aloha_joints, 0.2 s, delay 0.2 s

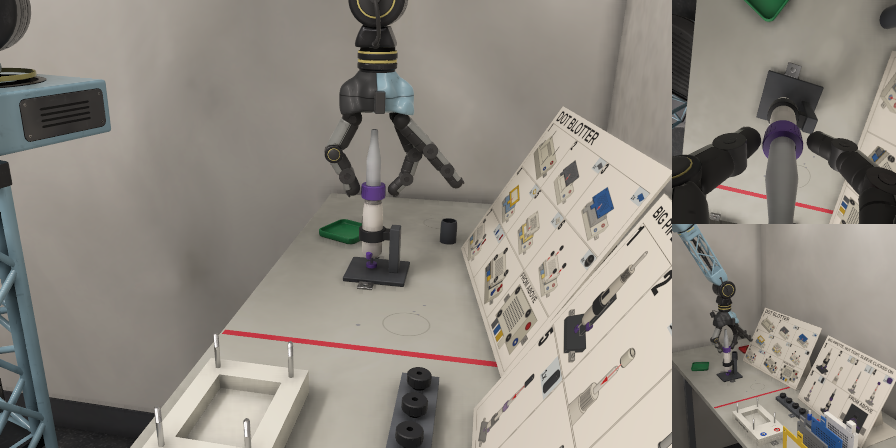R joints 45 34 -14 118 16 30 -11, 367 -479 976, 0 0 -100, 50 -87 0, 44, tips 0 -35 175, 30 125 157, 0 33 178, -30 124 157. Torso joints 602. Base. Camera -500 -879 1250, 83 45 -34, 48 -88 0
[0.791, 0.594, -0.253, 2.059, 0.278, 0.523, -0.195, 0.29, 0.000, -0.035, 0.175, 0.030, 0.125, 0.157, 0.000, 0.033, 0.178, -0.030, 0.124, 0.157, 0.602, 0.000, 0.000, 0.000]

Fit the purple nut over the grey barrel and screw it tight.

[0.981, 0.579, -0.025, 2.060, 0.029, 0.505, -0.858, 0.29, 0.000, -0.034, 0.175, 0.030, 0.124, 0.157, 0.000, 0.033, 0.178, -0.030, 0.124, 0.158, 0.602, 0.000, 0.000, 0.000]
